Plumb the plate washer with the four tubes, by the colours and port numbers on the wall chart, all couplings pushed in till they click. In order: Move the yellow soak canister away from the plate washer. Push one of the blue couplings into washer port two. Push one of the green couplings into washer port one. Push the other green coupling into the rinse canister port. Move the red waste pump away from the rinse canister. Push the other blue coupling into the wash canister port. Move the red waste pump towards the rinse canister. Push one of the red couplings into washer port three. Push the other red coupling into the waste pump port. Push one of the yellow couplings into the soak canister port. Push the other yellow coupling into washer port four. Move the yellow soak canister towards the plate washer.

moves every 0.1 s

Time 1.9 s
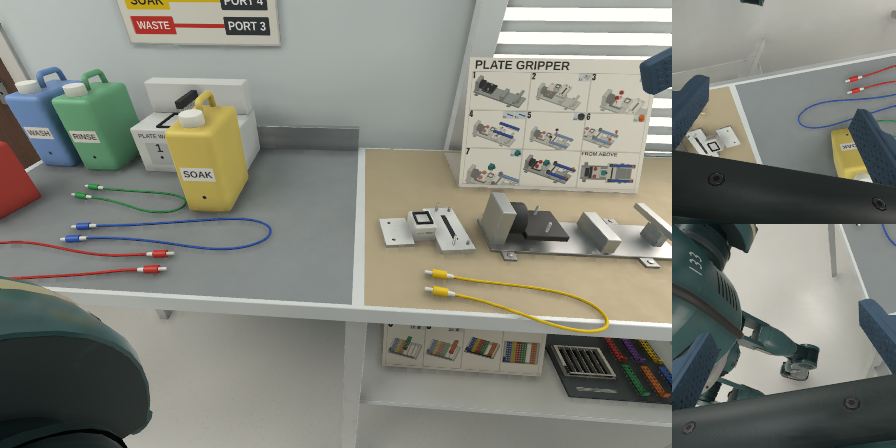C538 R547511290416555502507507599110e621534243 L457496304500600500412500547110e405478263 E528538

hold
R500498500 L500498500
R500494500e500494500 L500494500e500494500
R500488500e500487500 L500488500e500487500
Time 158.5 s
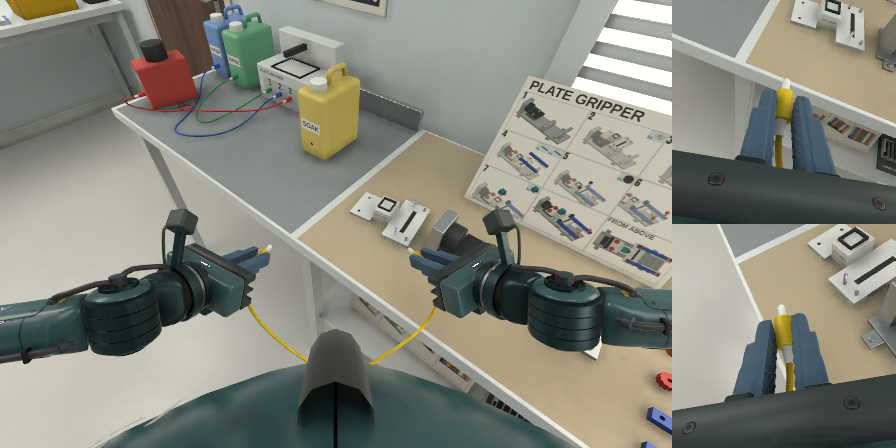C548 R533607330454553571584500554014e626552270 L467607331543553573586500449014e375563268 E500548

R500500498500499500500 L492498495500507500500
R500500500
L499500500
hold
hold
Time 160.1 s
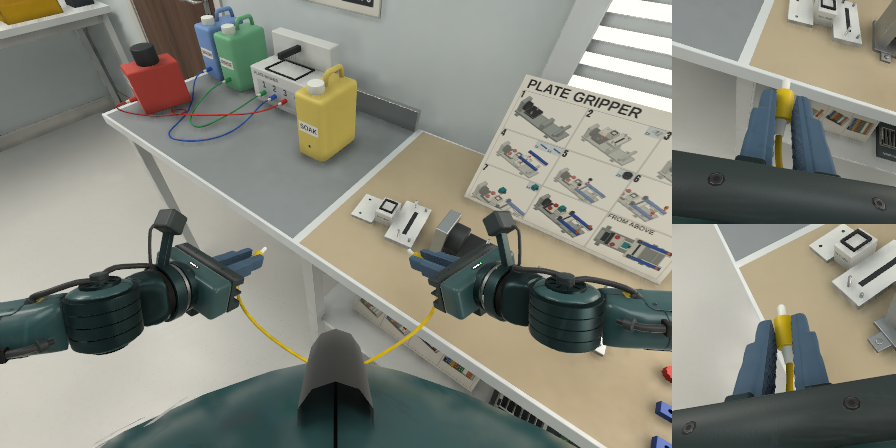C548 R533607330454553571584500554014e626552269 L465607330546553571584500446014e373559265 E500548

B508520485
B509522484
B509524482
B510527480
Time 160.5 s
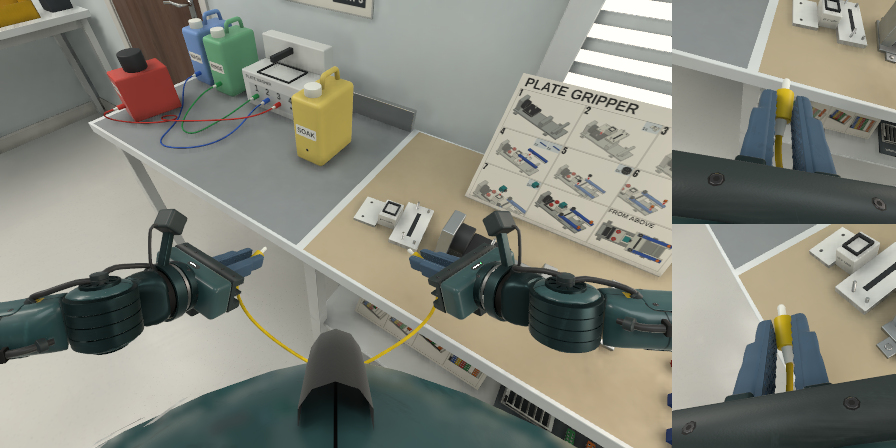C548 R533607330454553571584500554014e627552270 L465607330546553571584500446014e374559263 E500548

B511529478
B512530477
B513531476
B513533475
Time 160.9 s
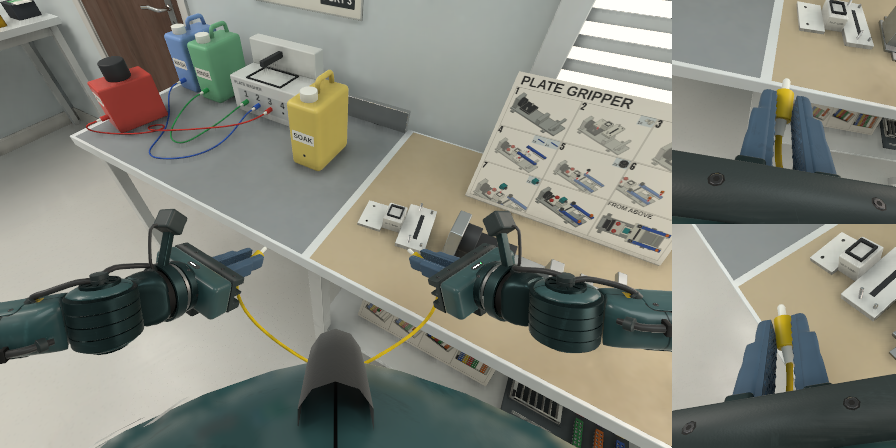C548 R533607330454553571584500554014e627552270 L465607330546553571584500446014e374559263 E500548

B513534474
B514535473
B515536473
B515537472
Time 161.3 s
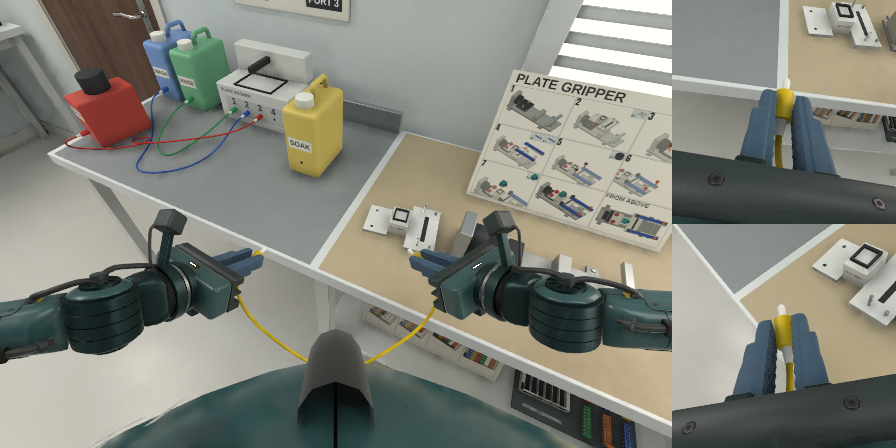C548 R533607330454553571584500554014e627552270 L465607330546553571584500446014e374559262 E500548

B515538471
B515539471
B515539471
B516539470
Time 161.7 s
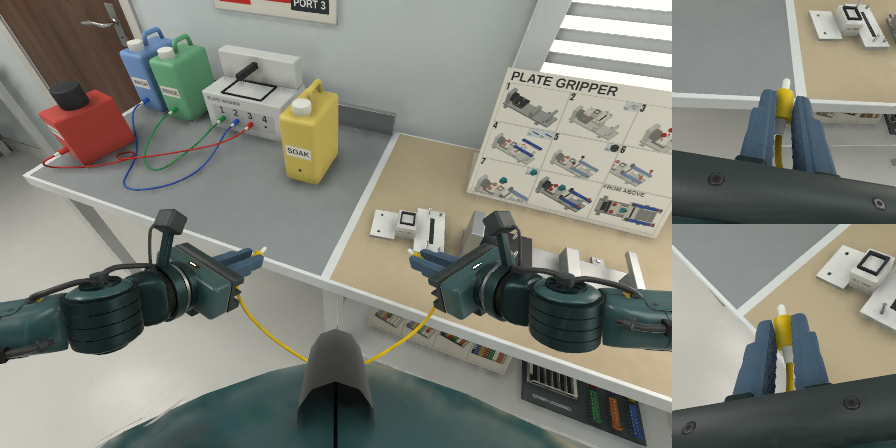C548 R533607330454553571584500554014e627552270 L465607330546553571584500446014e375559262 E500548

B516539470
B516539470
B515539470
B515539471
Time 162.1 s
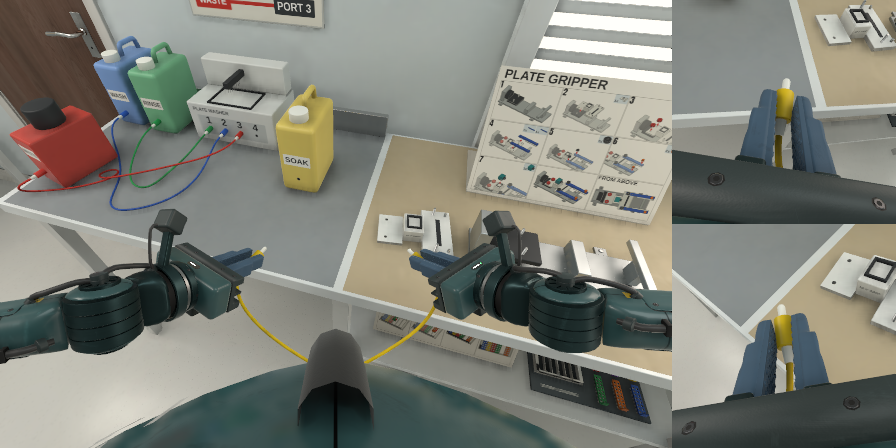C548 R533607330454553571584500554014e627552270 L465607330546553571584500446014e375559262 E500548

B515538471
B515537472
B515536473
B514535473
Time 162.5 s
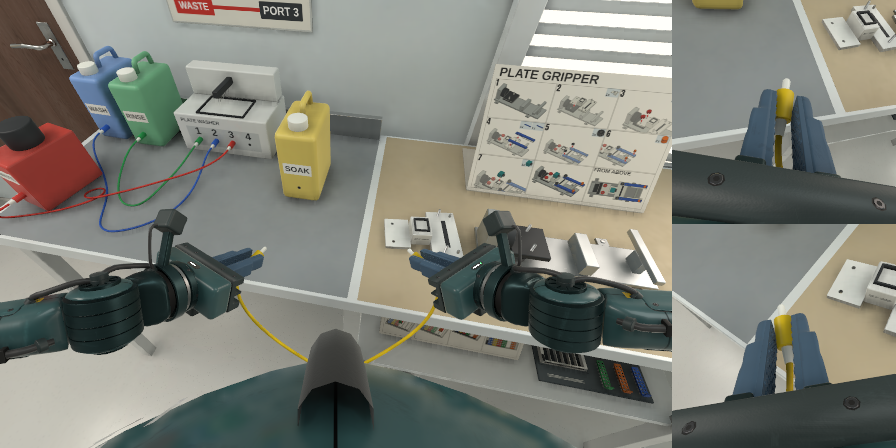C548 R533607330454553571584500554014e627552270 L465607330546553571584500446014e374559263 E500548

B513534474
B513533475
B513532476
B512530478
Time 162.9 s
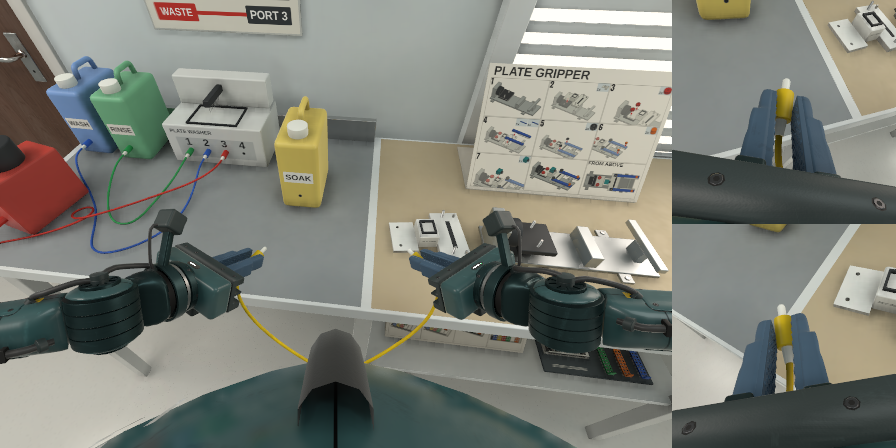C548 R533607330454553571584500554014e627552270 L465607330546553571584500446014e374559263 E500548

B511528479
B510526480
B509524482
B508522484
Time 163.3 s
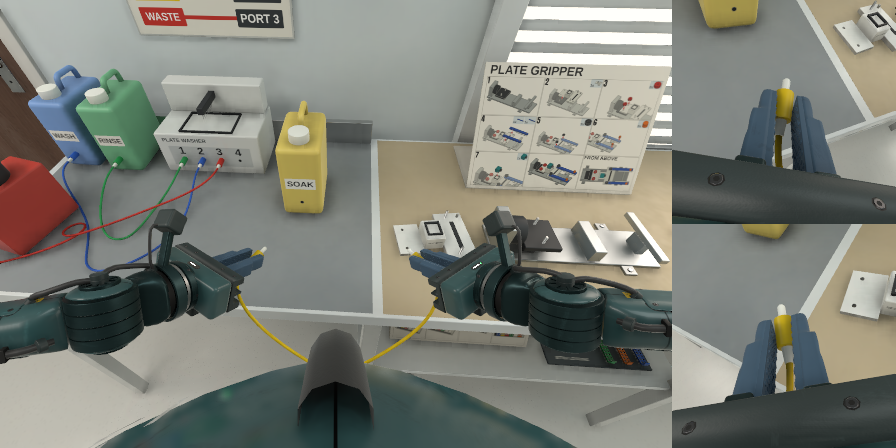C548 R533607330454553571584500554014e627552269 L465607330546553571584500446014e374559263 E500548

B507519485
B507517486
B506515488
B505513490
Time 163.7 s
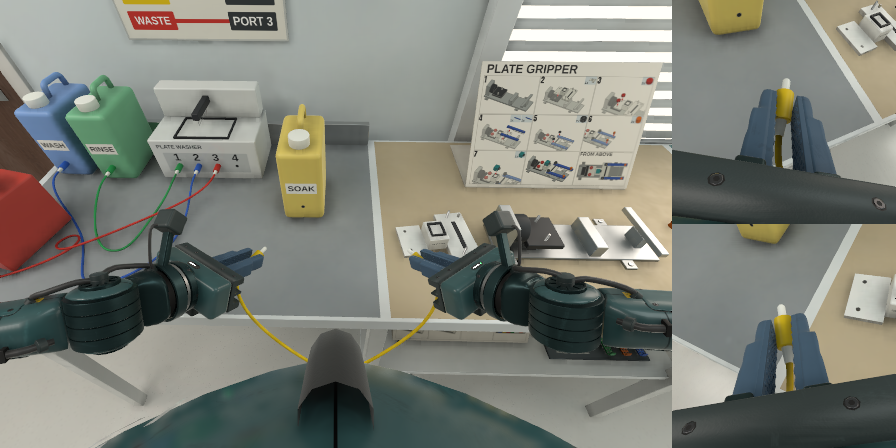C548 R533607330454553571584500554014e626552269 L465607330546553571584500446014e373559264 E500548

B504511493
B503508494
B502505496
B501503498
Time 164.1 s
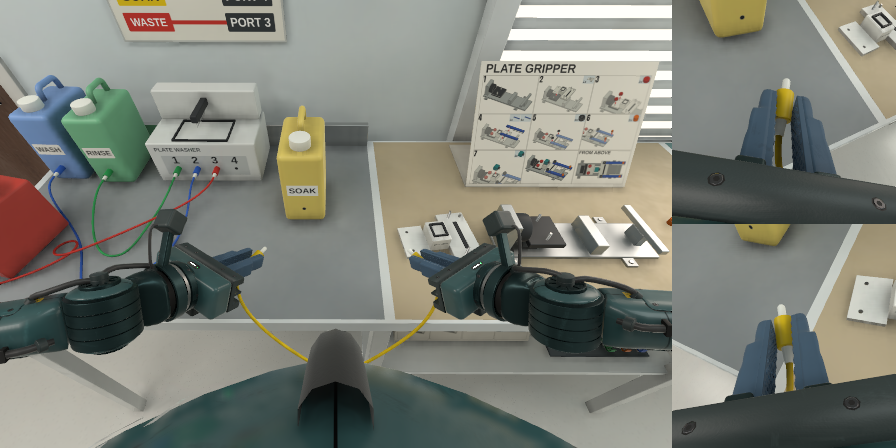C548 R533607330454553571584500554014e626552269 L465607330546553571584500446014e373559264 E500548

B503503500
B510508500
B521516500
B530523499
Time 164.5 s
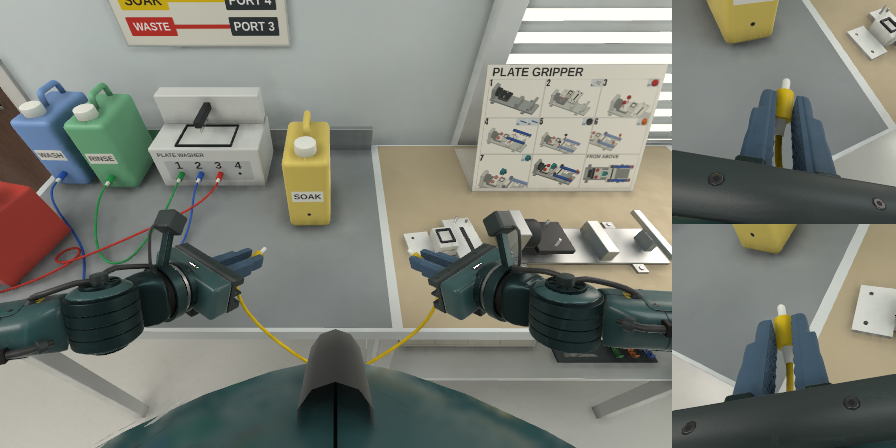C548 R533607330454553571584500554014e627552268 L465606330546553571584500446014e374559263 E500548

B536528499
B538530499
B535528500
B529522500
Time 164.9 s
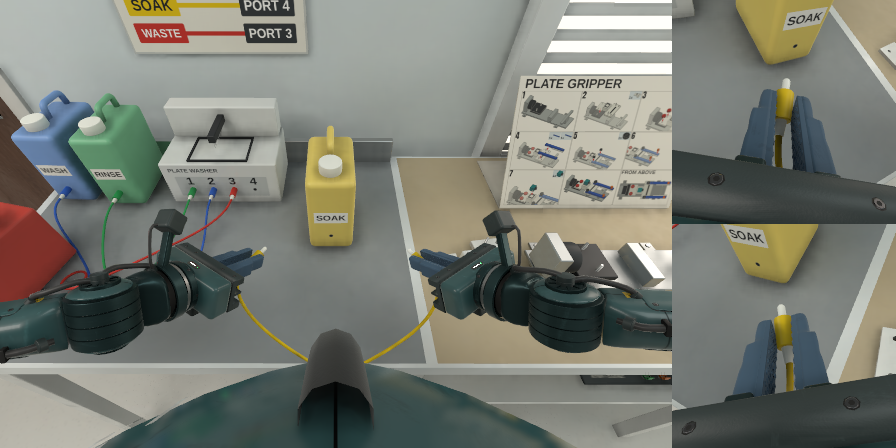C548 R533607330454553571584500554014e627552267 L465607330546553571584499446014e374559263 E500548

B520515500
B509507500
hold
L501499498501500500500
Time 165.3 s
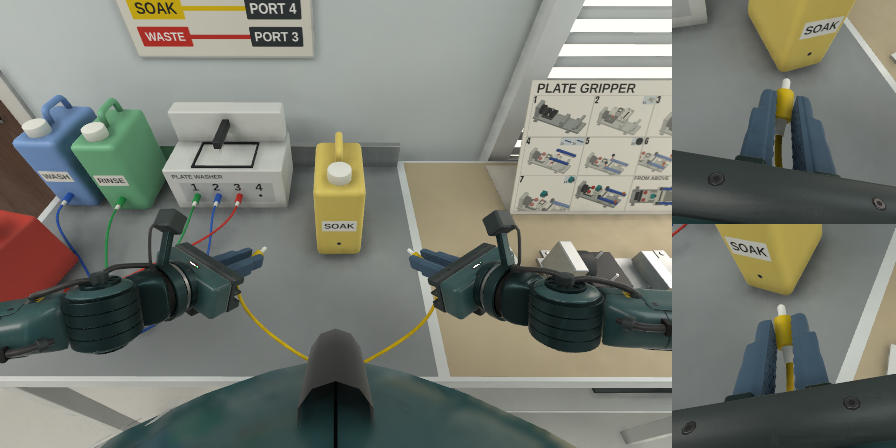C548 R533607330454553571584500554014e626552269 L465607330546553571584500446014e373559265 E500548

hold
hold
hold
hold
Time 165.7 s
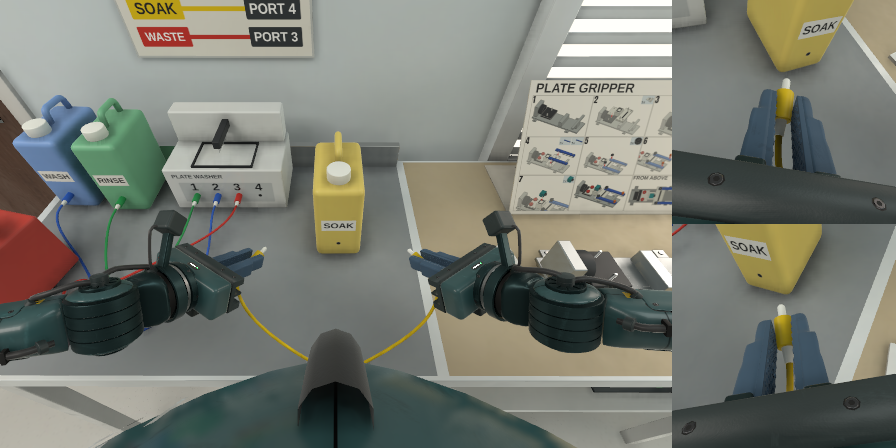C548 R533607330454553571584500554014e626552269 L465607330546553571584500446014e373559264 E500548

hold
hold
hold
hold
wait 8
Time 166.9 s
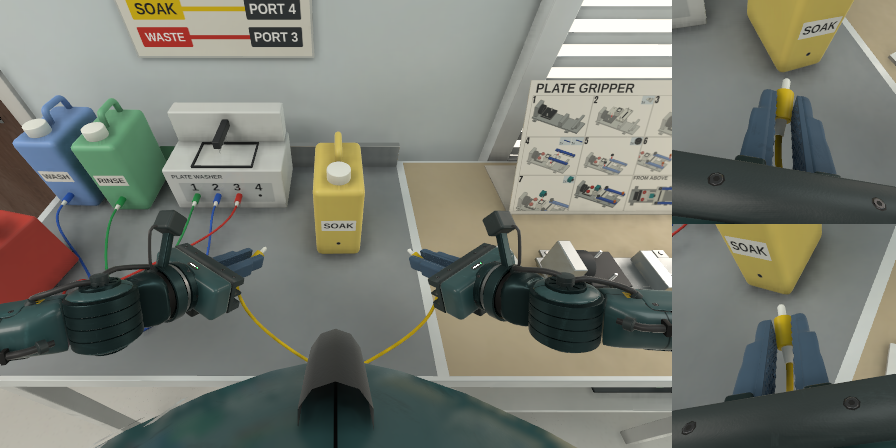C548 R533607330454553571584500554014e626552269 L465607330546553571584500446014e373559264 E500548

L499501503500498500500
L498502508500495500500
L496505517499491500500
L494508528498488501500
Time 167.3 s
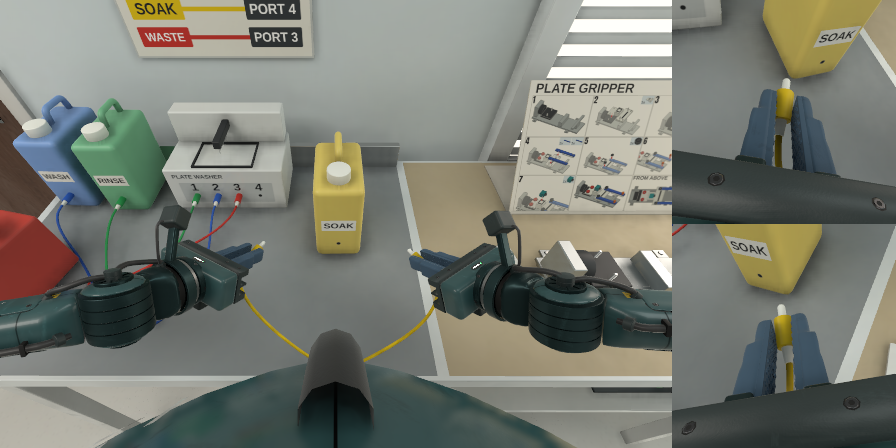C548 R533607330454553571584500554014e626552269 L464608335539554575589500454014e374561267 E500548

L492512539499486501500
L491515547499486501500
L490517550499487500500
L491518550499488500500
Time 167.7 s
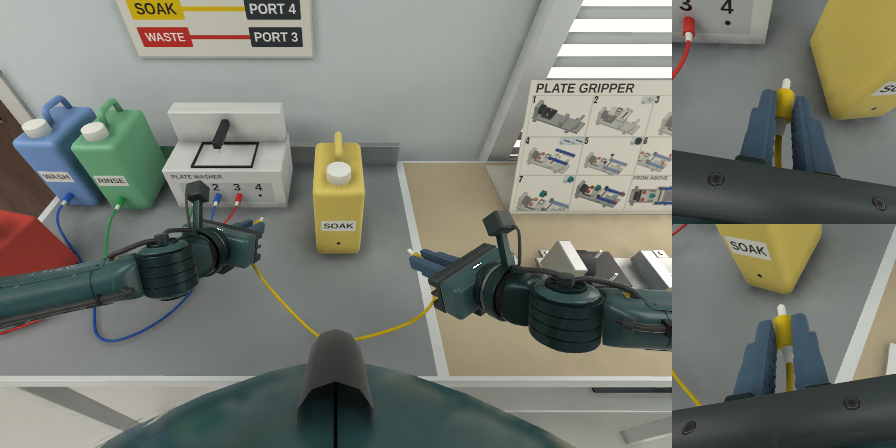C548 R533607330454553571584500554014e626552269 L460615356522555580596500473014e382568276 E500548

L491520549499488501500
L492522549498488500500
L493524546499488500500
L494524540499489500500
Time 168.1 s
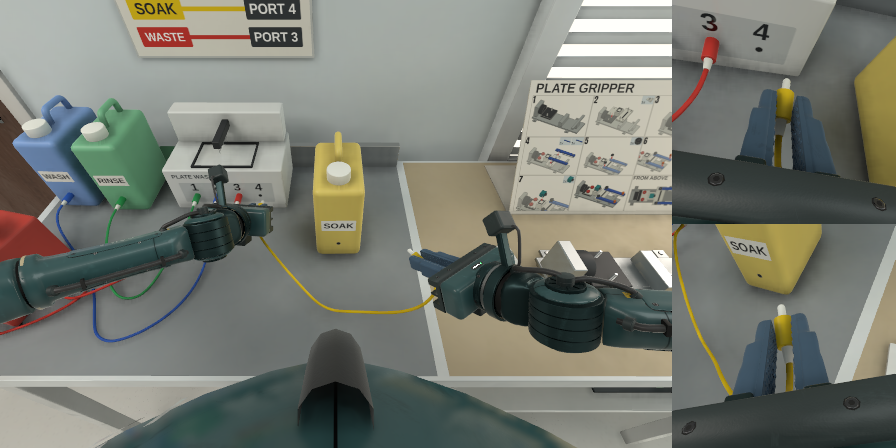C548 R533607330454553571584500554014e626552269 L456625376507557582600500491014e394574286 E500548

L495522531499491500500
L496518522499494500500
L498513513500497500500
L499508507500498500500
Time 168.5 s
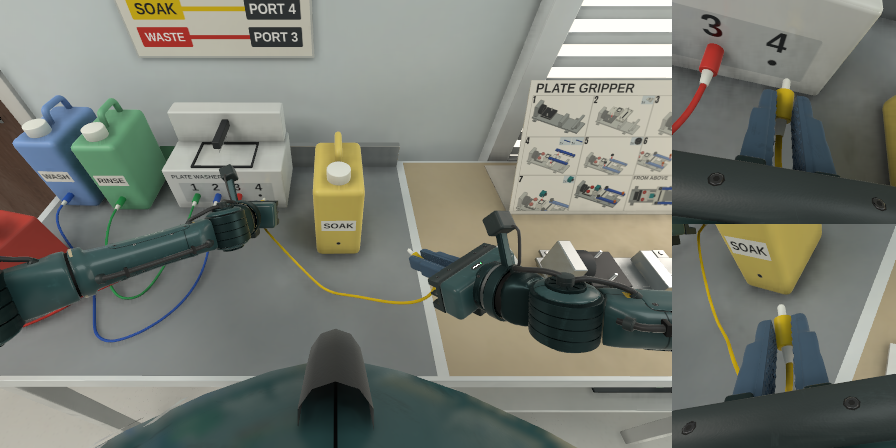C548 R533607330454553571584500554014e626552269 L455632385501557582600500499014e403577291 E500548

hold
hold
L500500500
hold
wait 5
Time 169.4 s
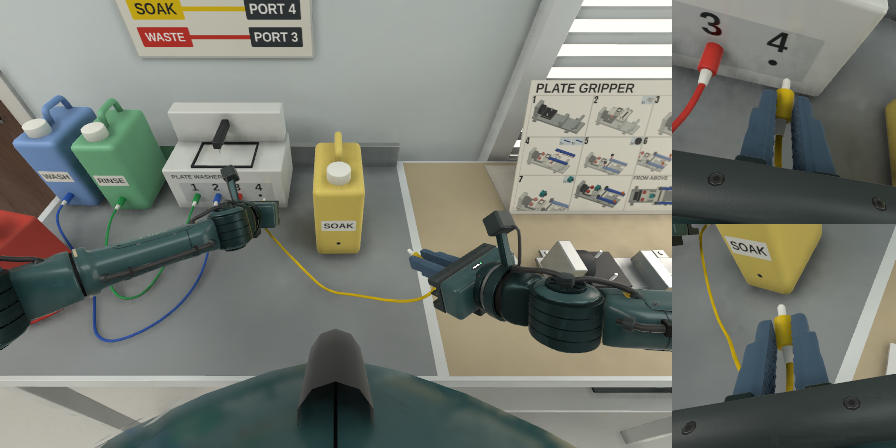C548 R533607330454553571584500554014e626552269 L455633385500557582600500500014e404578291 E500548

L497501502501500500500
L494502505
L492503508501500500500
L492503510
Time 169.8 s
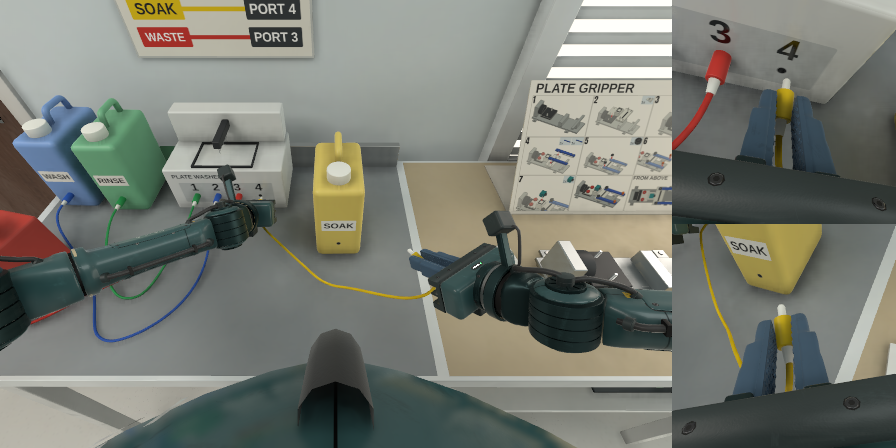C548 R533607330454553571584500554014e626552269 L452633387500557582600500500014e404578291 E500548

L495502511501500500500
L499501512
L500500513
L500499514
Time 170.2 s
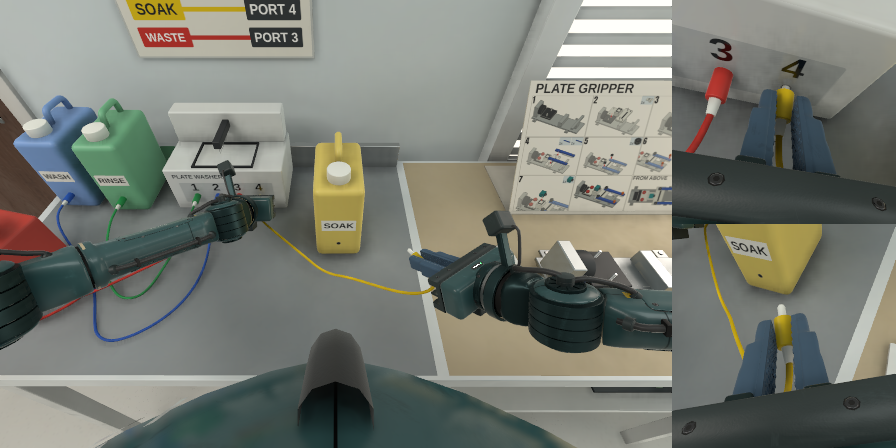C548 R533607330454553571584500554014e626552270 L451634392500556583600500500014e406578293 E500548

L500499513
L500499513
L500499511
L500499508
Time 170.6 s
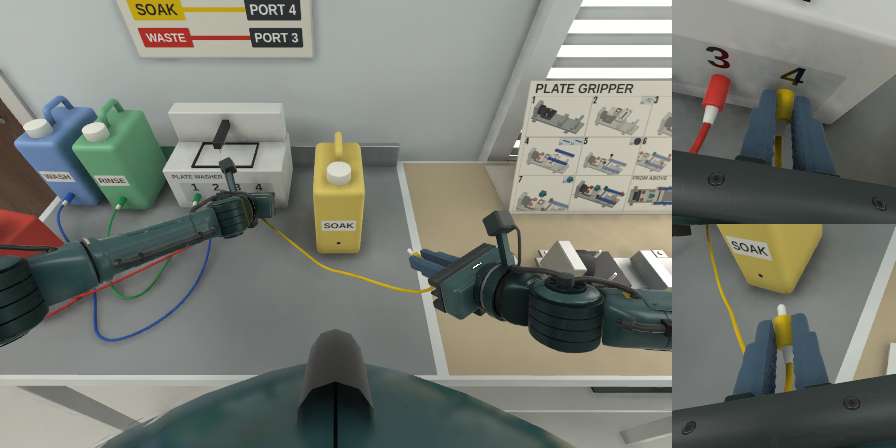C548 R533607330454553571584500554014e626552270 L451634394500557582600500500014e407577295 E500548

L500499503
L500499498
hold
L500498498
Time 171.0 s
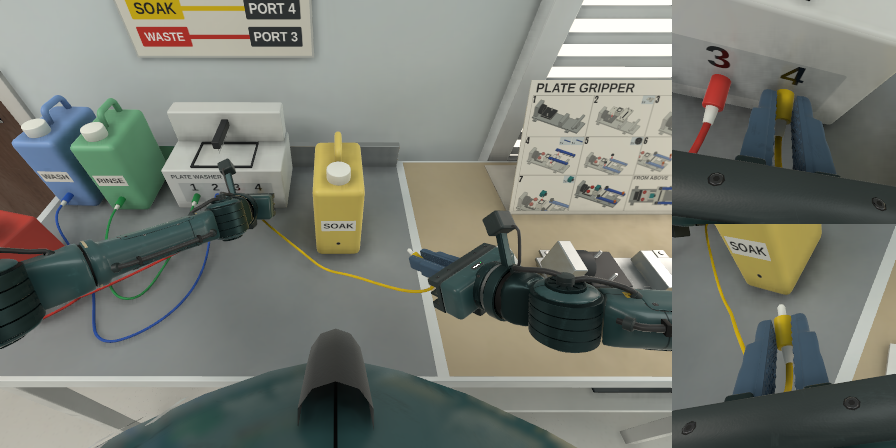C548 R533607330454553571584500554014e626552269 L451634393500556583600500500014e407578293 E500548

hold
hold
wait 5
R498501500500502500500 L500499499500500501515
R496502501500505500500 L500498500
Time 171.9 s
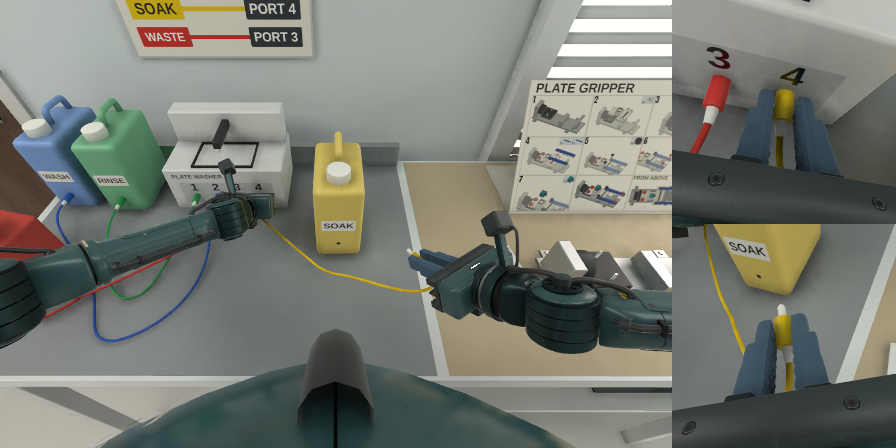C548 R533607330456553572585500552014e625553270 L451634393500556583600500500022e407578294 E500548

R489506504499509499500 L500496498
R480511507498513499500 L500494495
R471516510499515499500 L499487489
R465520512499516499500 L497481482500501500500
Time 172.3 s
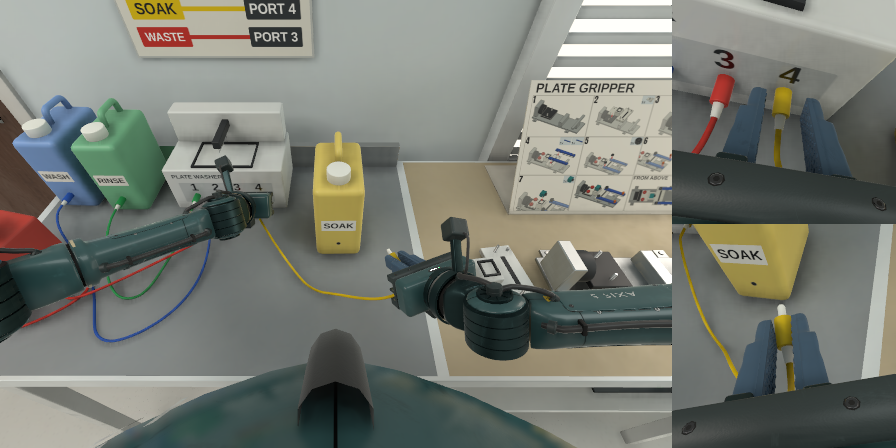C548 R523613334471555579594500535014e614563282 L451629390500556583600500500029e404576292 E500548

R461523513499516500500 L494476474501503500500
R460526514499515500500 L490474467501504500500
R464528515499515500500 L485474463500504500500
R470527516499514500500 L482475461500505500500
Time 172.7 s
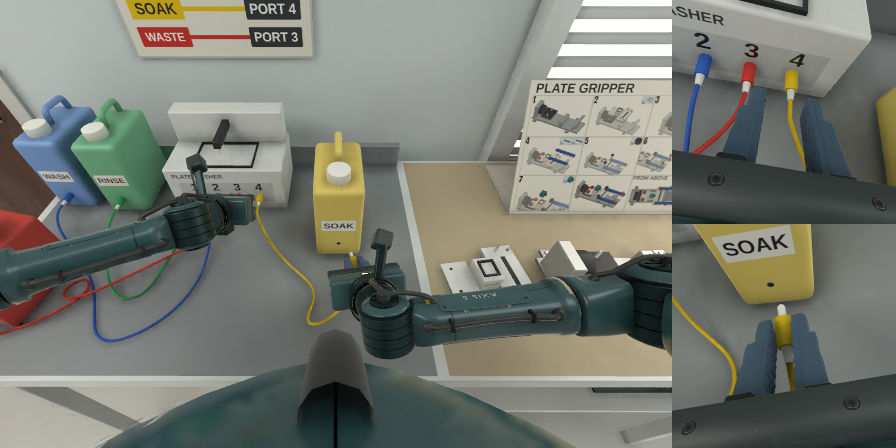C548 R507624341490556582599500512014e589579294 L446618375505555583600500494029e390571284 E500548

R479525515499511500500 L479477461501505500500
R487521512499509500500 L477479461501505500500
R493514508499505500500 L475480462500506500500
R497508505500502500500 L473481463500506500500
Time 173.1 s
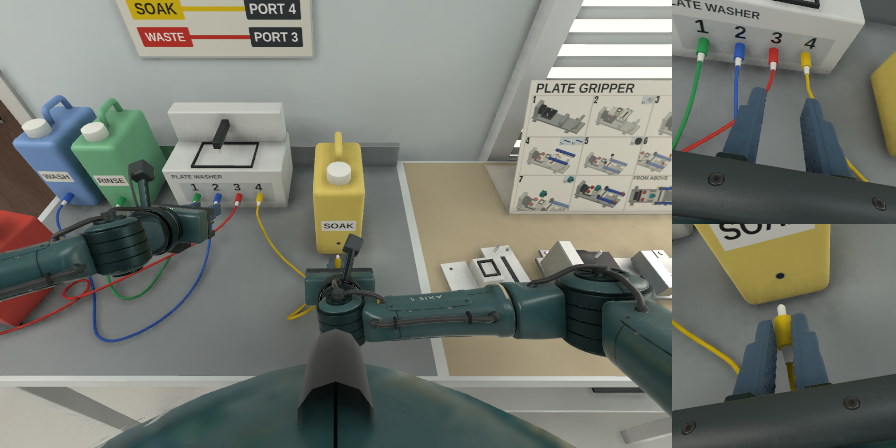C548 R501632345499557582600500501014e575585295 L436608358512554583599500486029e375561269 E500548

L472483463501506500500
L472484464501506500500
L474485468501507499500
L478488473500507499500
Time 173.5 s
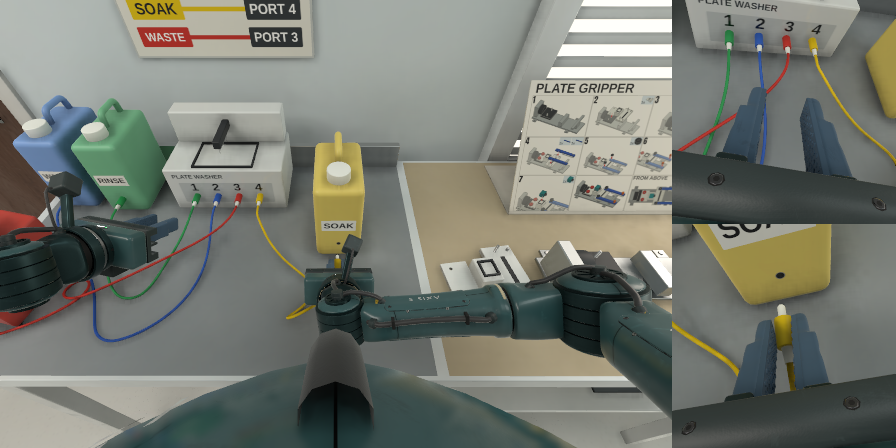C548 R501633346499557582600500501014e575585295 L424601343520553582597500476029e366546250 E500548

L484492481500505500500
L490495488500503500500
L496498494500502500500
hold
